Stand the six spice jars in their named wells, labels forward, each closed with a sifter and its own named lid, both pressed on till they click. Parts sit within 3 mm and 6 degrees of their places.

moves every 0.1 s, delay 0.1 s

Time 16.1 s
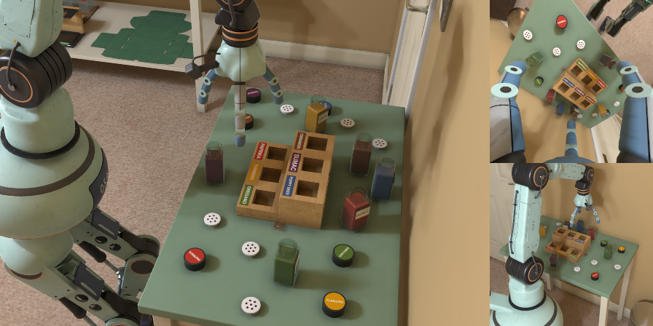C542 R497659457500600500500500600142t500418647i571541647m429541647e418569485

hold
B502502500
B506508500
B511515500
B517523500
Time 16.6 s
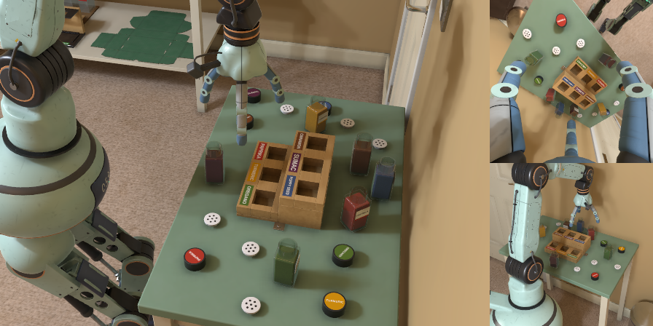C542 R500659461501600500500500600142t500418647i571541647m429541647e421569489

B521528501
B523531501
B524532500
B523531500
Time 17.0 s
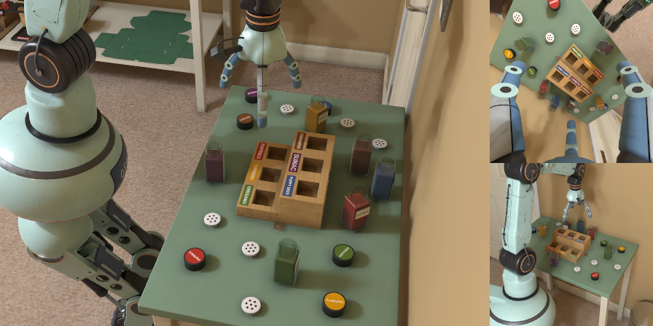C542 R509659473500600500500500600142t500418647i571541647m429541647e431569502

B521528500
B517523500
B513517500
B508510501
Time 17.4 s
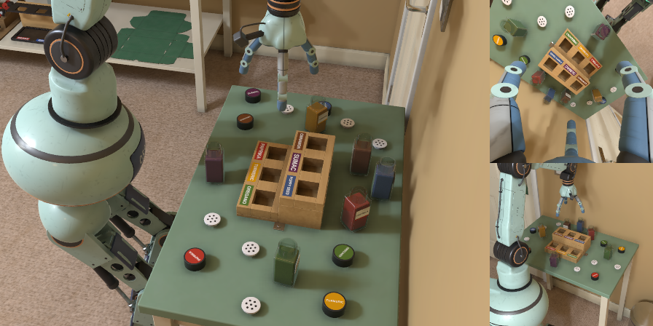C542 R517659484500600500500500600142t500418647i571541647m429541647e439569512

hold
hold
hold
hold
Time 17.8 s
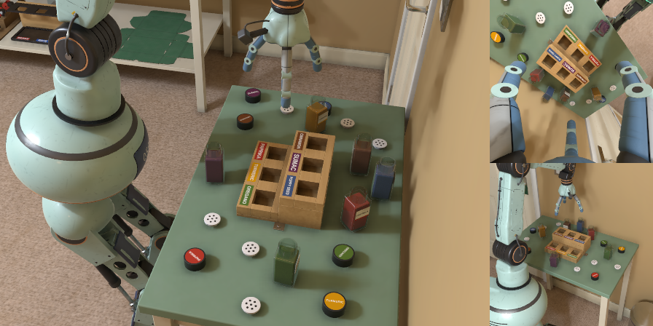C542 R518659484500600500500500600142t500418647i571541647m429541647e439569513

hold
hold
hold
R505507510t500503500i497498500m503498500
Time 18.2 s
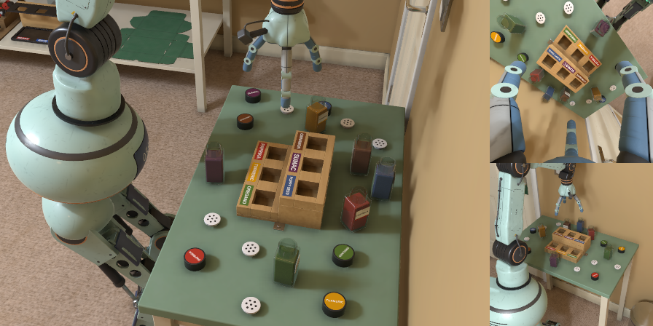C542 R518659485500600500500500600142t500418647i571541647m429541647e439569513

R511515523t500512500i490494500m510494500
R517524534i490494500m510494500
R520530540t500510499i491495499m509495499
R522533543t500507499i491495499m509495499
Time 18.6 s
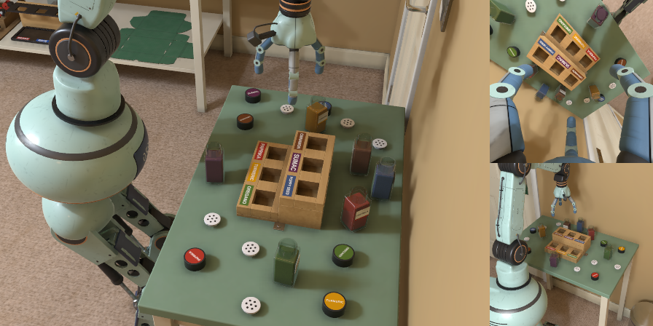C542 R525668498500600500500500600123t500430647i560534647m440534647e446571514

R522533544t500506500i490495500m510495500
R522533544t500506500i489494500m511494500
R522533544t500506500i489494500m511494500
R522533544t500507500i490494500m510494500
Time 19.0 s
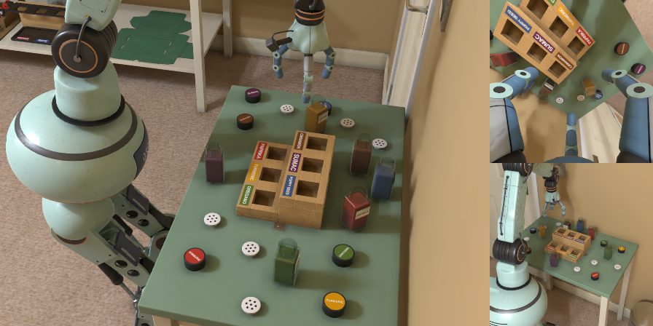C542 R534683518500600499500501600099t500438646i548528647m452528647e458577518

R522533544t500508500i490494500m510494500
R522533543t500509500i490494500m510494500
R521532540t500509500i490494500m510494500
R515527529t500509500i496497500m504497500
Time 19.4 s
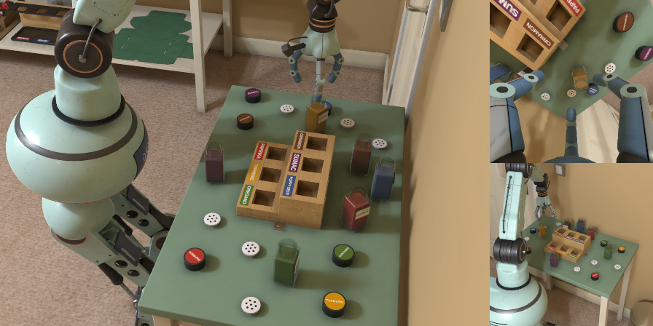C542 R543698536500600499500501600075t500448646i536521647m464521647e471586526

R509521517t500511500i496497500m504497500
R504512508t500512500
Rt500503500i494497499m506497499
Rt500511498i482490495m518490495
